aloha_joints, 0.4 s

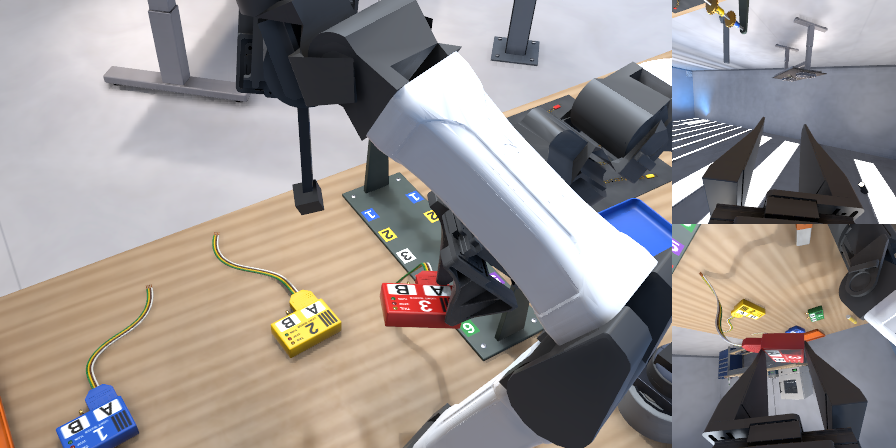R joints 81 27 65 47 108 18, 177 200 181, 40 57 -72, -83 56 -1, 50. L joints -10 -21 84 52 51 -24, 368 261 385, 80 -49 -33, 56 82 13, 48. Camera -134 586 757, 57 -43 -70, -61 -79 -1
[-0.179, -0.364, 1.462, 0.915, 0.890, -0.423, 0.65, 1.416, 0.467, 1.141, 0.816, 1.878, 0.318, 0.67]

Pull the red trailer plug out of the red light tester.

[-0.179, -0.364, 1.462, 0.915, 0.890, -0.424, 0.65, 1.433, 0.446, 1.028, 0.951, 2.046, -0.094, 0.54]
